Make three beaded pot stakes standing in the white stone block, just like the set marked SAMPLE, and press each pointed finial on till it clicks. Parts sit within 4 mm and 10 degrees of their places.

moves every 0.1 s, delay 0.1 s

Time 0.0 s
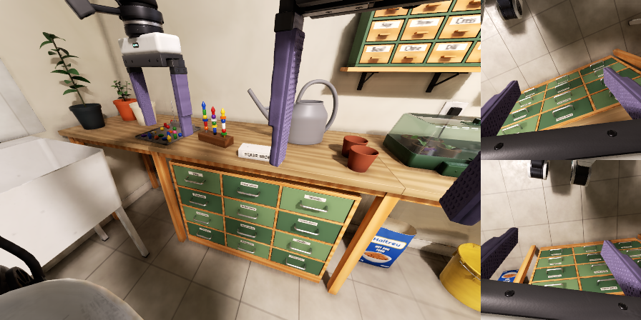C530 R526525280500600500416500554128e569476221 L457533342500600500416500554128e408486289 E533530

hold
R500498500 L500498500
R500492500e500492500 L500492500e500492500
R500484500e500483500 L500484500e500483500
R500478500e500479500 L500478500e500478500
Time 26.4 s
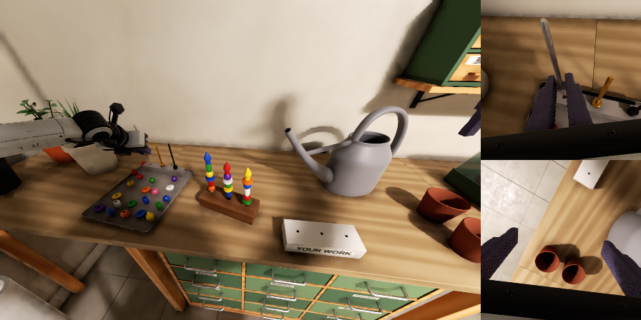C536 R605533298500600500476500597128e623499233 L405587388491571570599500513014e379528274 E506535

L500491498
L500497500
hold
hold
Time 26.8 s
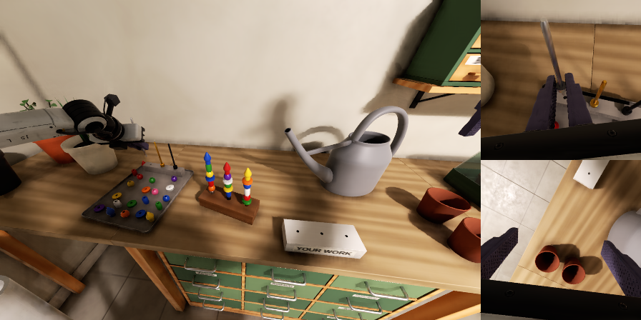C536 R605533298500600500476500597128e623499233 L405582387491571570599500513014e378527273 E506535

L501495493
L503488485500501500500
L508478476500503500500e489496481
L515471469500505500500e488496478
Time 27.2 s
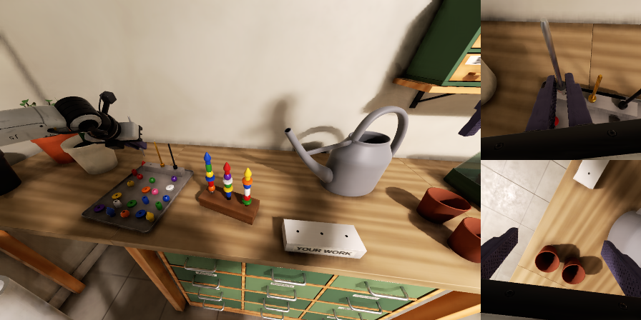C536 R605533298500600500476500597128e623499233 L406578382491571570599500512014e376527270 E506535

L525467465500508500500e489496478
L534466465499510500500
L543468469499511500500
L550470473499512500500
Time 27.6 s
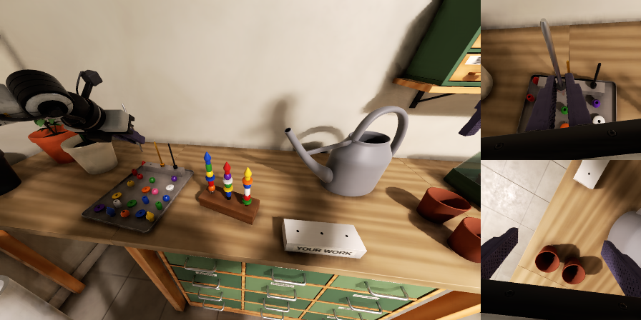C536 R605533298500600500476500597128e623499233 L418563368500570571600500500014e372525261 E506535

L553472475499513500500
L554474475499513500500e509481506
L556477475500513500500
L556480474500513500500
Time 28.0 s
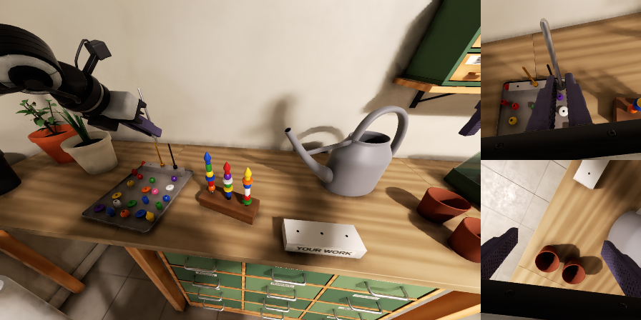C536 R605533298500600500476500597128e623499233 L441551356513571570598500481014e374519263 E506535

L557485473500513500500
L557489473500512499500e517480512
L558493473500511499500e520478513
L558496472500511500500e523479515
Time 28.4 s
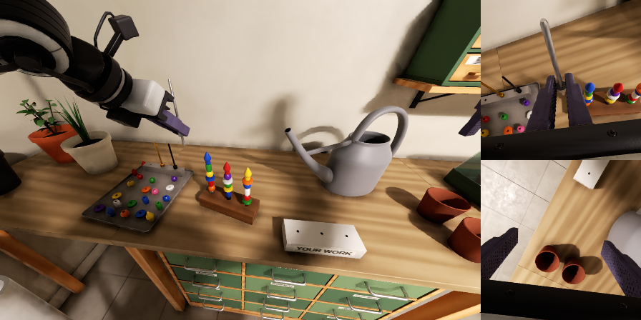C536 R605533298500600500476500597128e623499233 L467546344526570566593500463014e381511268 E506535

L558499472499511500500e526481516
L558500472499511499500e528481516
L557502472500511499500e531482516
L557505472500512500500e534484516
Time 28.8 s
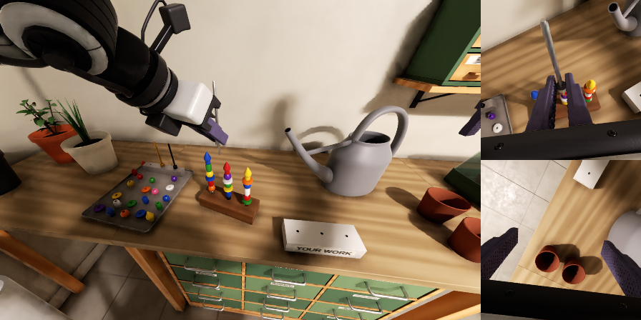C536 R605533298500600500476500597128e623499233 L492545332536571561586500449014e393501275 E506535

L557509472500512500500e537487516
L556512473500511499500e539490517
L555517473500511499500e540493517
L554520473500512499500e542496516
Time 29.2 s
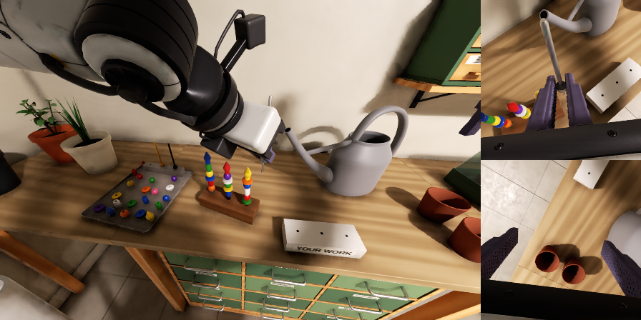C536 R605533298500600500476500597128e623499233 L517550320545571554576501435014e410495282 E506535

L552525474500512499500e543501516
L550528475500511499500e544505516
L548533476500511499500e545510515
L546536477500511499500e545515514
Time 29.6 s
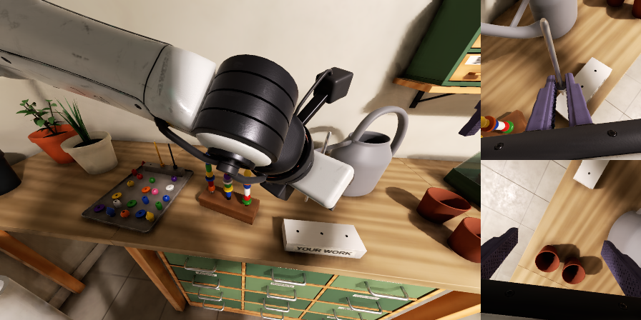C536 R605533298500600500476500597128e623499233 L540562308554571545564500423014e430494289 E506535

L544538479500511500500e544520514
L542539480500511500500e543523512
L538537481500510499500e538524509
L531532485501508499500e531522506
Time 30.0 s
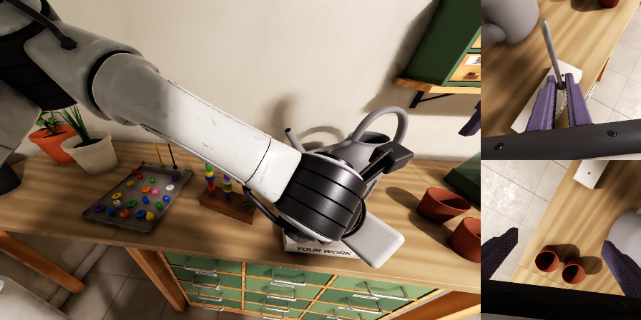C536 R605533298500600500476500597128e623499233 L560579298560572535550500414014e450502295 E506535

L522522490501506499500
L514514494
L506507498500502500500
L501502500500501500500
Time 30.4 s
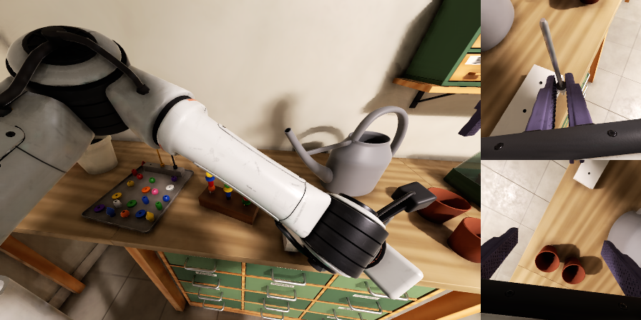C536 R605533298500600500476500597128e623499233 L569588293563571531544500410014e461510296 E506535

hold
hold
L501500509
L503501517
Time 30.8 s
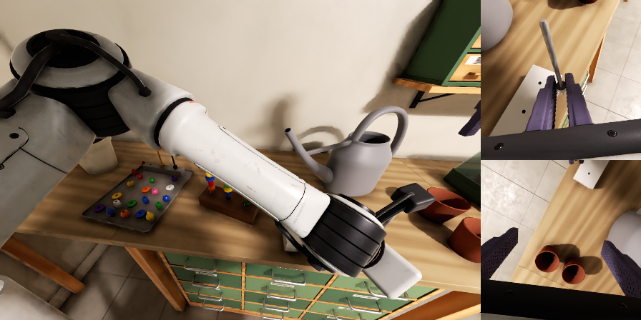C536 R605533298500600500476500597128e623499233 L569588294564571531543500410014e461510297 E506535

L505503523
L505503526e499503501
L504502523e500501500
L503501518
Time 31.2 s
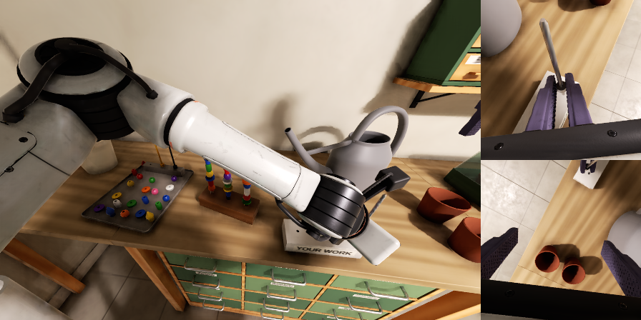C536 R606533298500600500476500597128e623499233 L571589304564571530543500410014e460512297 E506535

L502503509
L501506502
L500507500
L500507500
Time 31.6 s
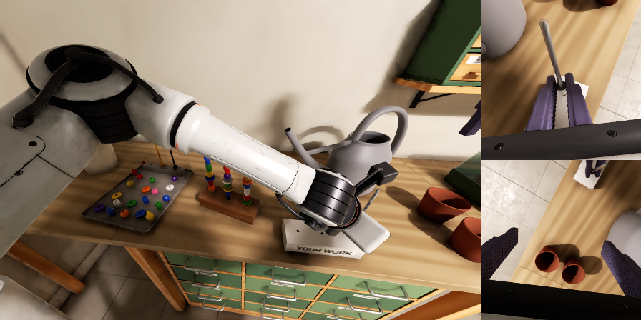C536 R605533298500600500476500597128e623499233 L572591307564571530543500410014e460513298 E506535

L500508500
L500510500
L499512500
L499511500
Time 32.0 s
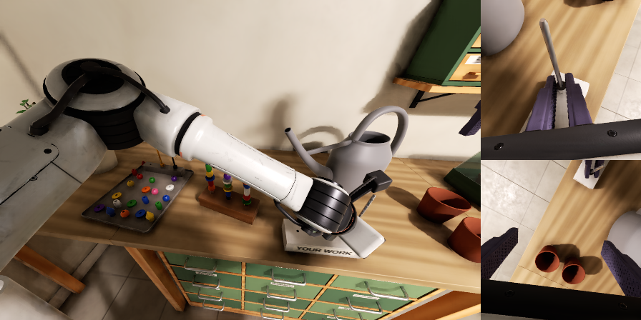C536 R605533298500600500476500597128e623499233 L572595308564571531543500410014e461516299 E506535

L499510500
L499508500500500500514
L499505500
Le503496498
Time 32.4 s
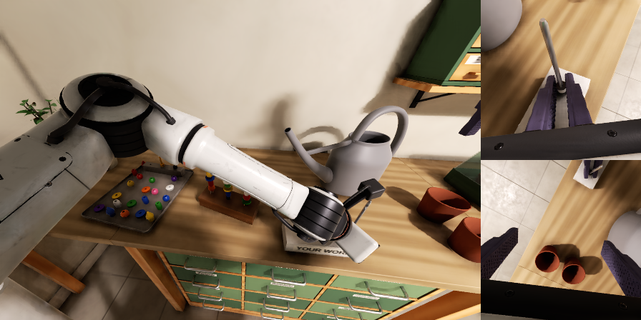C536 R605533298500600500476500597128e623499233 L572599308564570531543500410016e461520300 E506535

hold
hold
hold
hold
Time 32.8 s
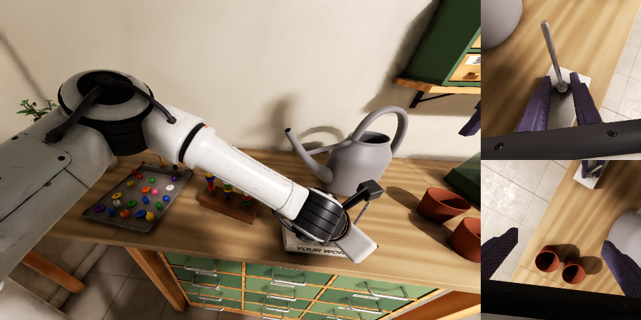C536 R605533298500600500476500597128e623499233 L571599308564570531543500410028e462519300 E506535

L494493497
L487487493
L479480490
L473475489500499501500
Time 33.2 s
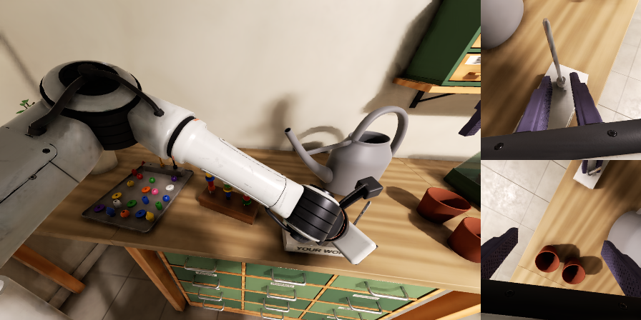C536 R605533298500600500476500597128e623499233 L567595306564570531543500410028e459517300 E506535

L467469493500494501500
L462466498499490501500e471470489
L459464504499486501500e471468485
L459464509499482501504e472471484
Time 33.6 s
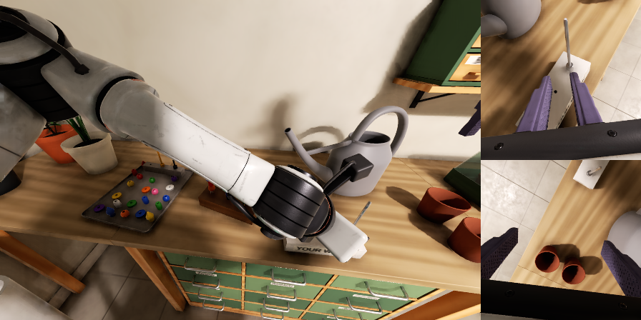C536 R605533298500600500476500597128e623499233 L552581303560571537553500415028e446506297 E506535

L458466511499481501500e474474483
L457467511499481501500e474475481
L456468510499481501500e474478480
L455472510499481502500e475482480
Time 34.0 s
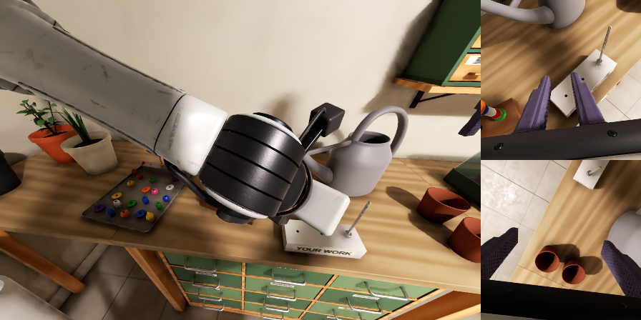C536 R605533298500600500476500597128e623499233 L533566308547572551574499433032e434494290 E506535

L453476511499481502500e475486481
L452480511499481501500e474490482
L450484511499481501500e474493483
L448488511499480501500e474495484
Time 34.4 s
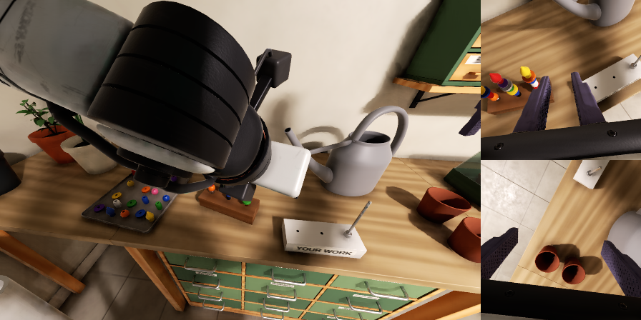C536 R606533298500600500476500597128e623499233 L513556312531573561590499456032e422488282 E506535

L446493511499480501500e473498485
L445496511499481501500e472502486
L444499511498481501500e472505487
L444501511498480501500e474506488
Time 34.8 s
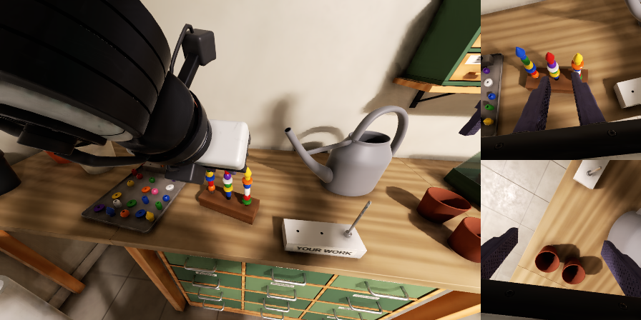C536 R605533298500600500476500597128e623499233 L489553317512574566599499483032e409488275 E506535

L444505510499480501500e476508489
L446508509499481500500e477510491
L448511508499481500500e480511493
L449514508499480501500e483512495
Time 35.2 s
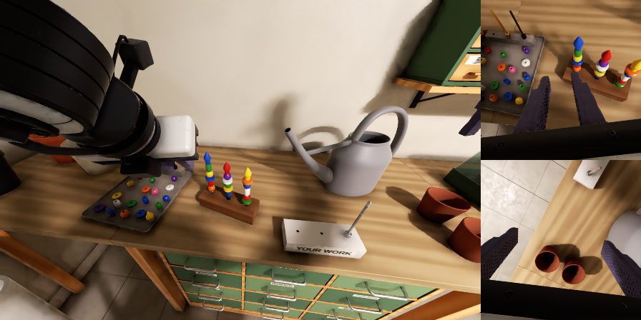C536 R605533298500600500476500597128e623499233 L465556321494576565599499511032e397492270 E506535

L451518508499481501500e485513496
L454522507499481500500
L456526506499481500500
L457529506499481500500
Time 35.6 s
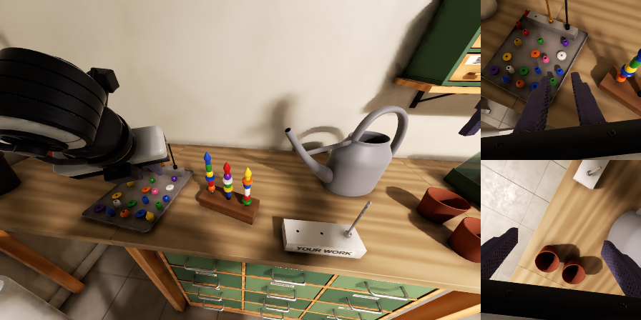C536 R605533298500600500476500597128e623499233 L444564324476577559592499540032e389499268 E506535

L459532506499481500500
L461536505499481500500
L462538504499481500500e492524508
L463538503499482500500e491527507
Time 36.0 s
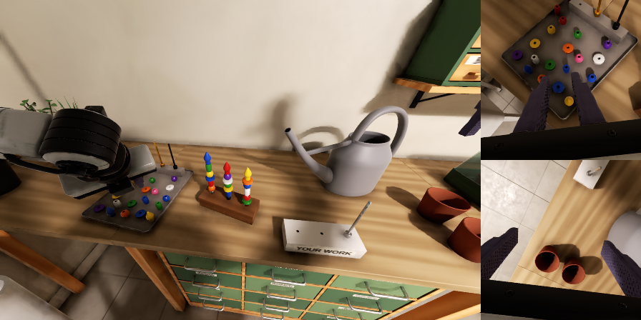C536 R605533298500600500476500597128e623499233 L426579326460578548577499564032e384507270 E506535

L467535503500484500500e491528506
L472530503500486500500e493524505
L480522502500490500500
L488513501500494500500
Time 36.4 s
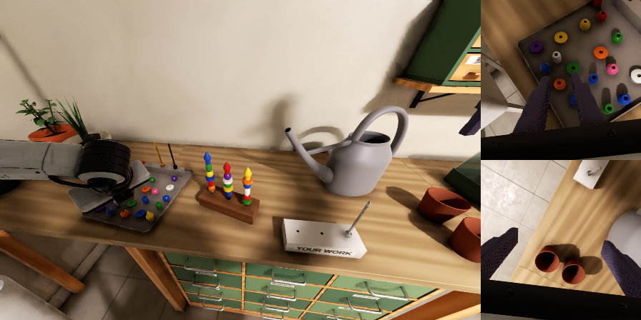C536 R605533298500600500476500597128e623499233 L413594328450579537559500580032e381519273 E506535

L494506500500497500500
hold
hold
hold
L498507503e498507501
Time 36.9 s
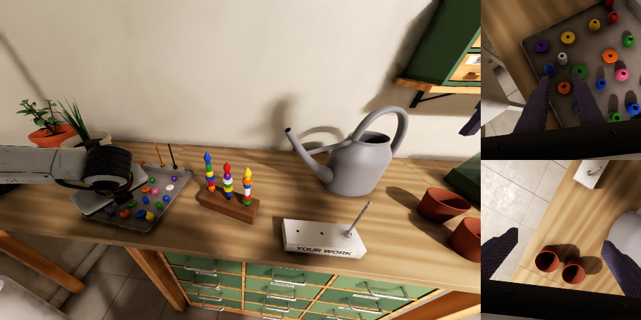C536 R605533298500600500476500597128e623499233 L410596328449579535556500583032e380521273 E506535

L495515506e497514502
L495522505e498515503
L498525502e500515505
L500520500e501513505
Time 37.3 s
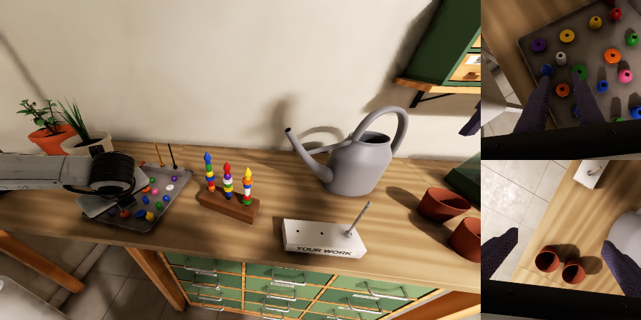C536 R606533298500600500476500597128e623499233 L409602329449579535556500583032e379525274 E506535

L500513500e499510502
L500506500
hold
hold
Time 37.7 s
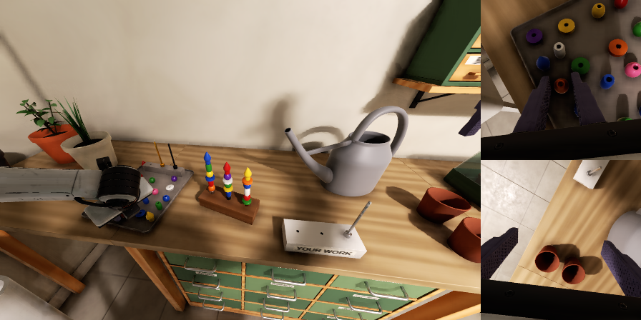C536 R605533298500600500476500597128e623499233 L408609329449579535556500583032e379530275 E506535

L500500500500500500468
hold
hold
hold
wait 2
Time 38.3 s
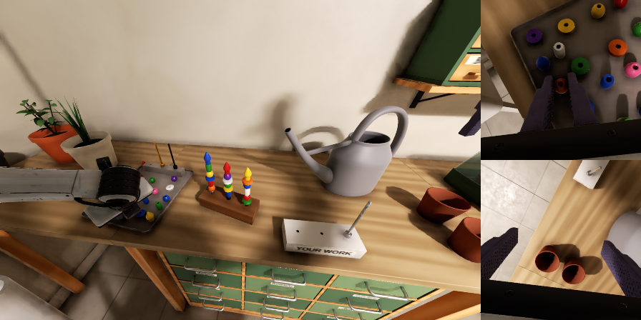C536 R605533298500600500476500597128e623499233 L408609329449579535556500583021e379530275 E506535

L500495500
L500486500
L501476499
L503467498
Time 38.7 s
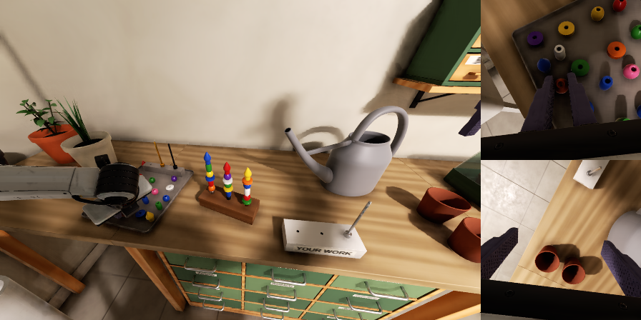C536 R605533298500600500476500597128e623499233 L408606329449579535556500583021e379529274 E506535

L504467497
L503475497
L502485499
L501493500
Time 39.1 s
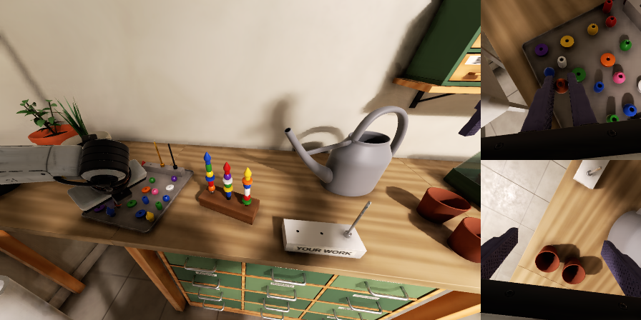C536 R605533298500600500476500597128e623499233 L410593328449579535556500583021e378526272 E506535

hold
hold
hold
L505496500500503500500
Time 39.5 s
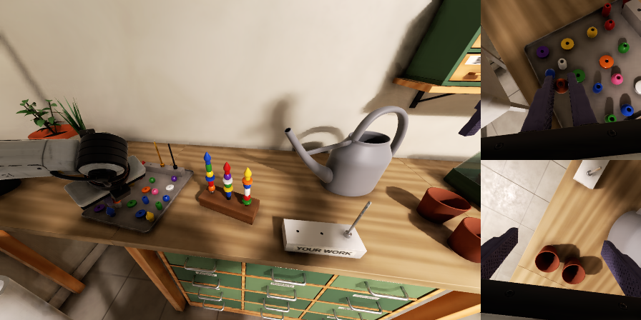C536 R605533298500600500476500597128e623499233 L410591328449579535556500583021e378525272 E506535

L511491499500506500500
L518483498500509500500e503489500
L524477498500512500500
L530473498500515500500
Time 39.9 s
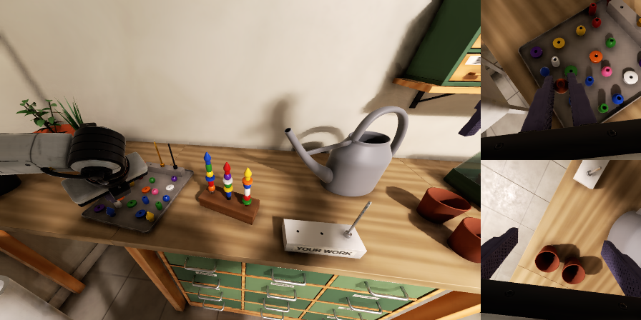C536 R605533298500600500476500597128e623499233 L416585328453579540565500576021e379523272 E506535

L533470497500517500500
L534470497499518500500
L535471497499517500500
L537473497500517500500e510481501
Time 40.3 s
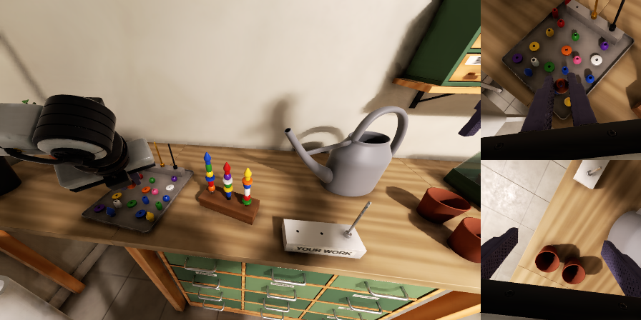C536 R605533298500600500476500597128e623499233 L431572327465579551582500557021e382517273 E506535

L538475496500518500500e510482501
L539477496500518499500e510485502
L539480496500518499500
L540483495500518500500
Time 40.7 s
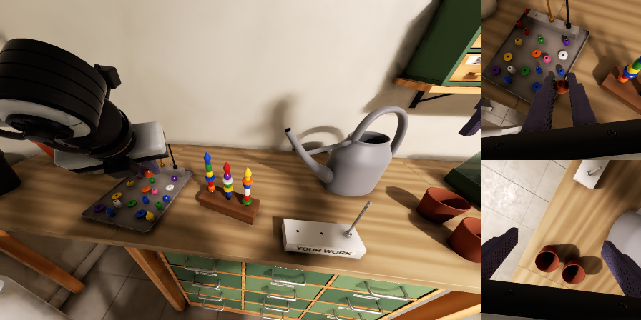C536 R605533298500600500476500597128e623499233 L448561325480579558595500533021e387509274 E506535

L542485494500518500500
L543487494500517499500
L543489495500517499500e516489507
L544492494500518500500e517490507
